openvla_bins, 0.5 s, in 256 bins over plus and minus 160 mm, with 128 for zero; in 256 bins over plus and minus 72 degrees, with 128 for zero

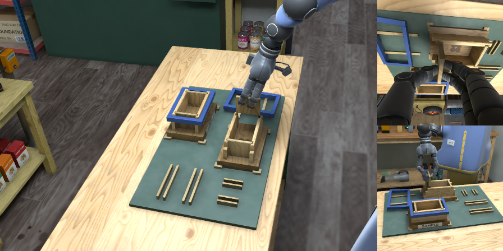R 187 -83 1406, -25 73 64, -27 58 -77, 3, tips 0 -14 176, 15 12 178, -15 12 178. Base. Camera 993, -7 -78 -62

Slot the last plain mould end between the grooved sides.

129 141 138 127 128 128 0 128 128 128 128 128 128 128 128 128 128 128 128
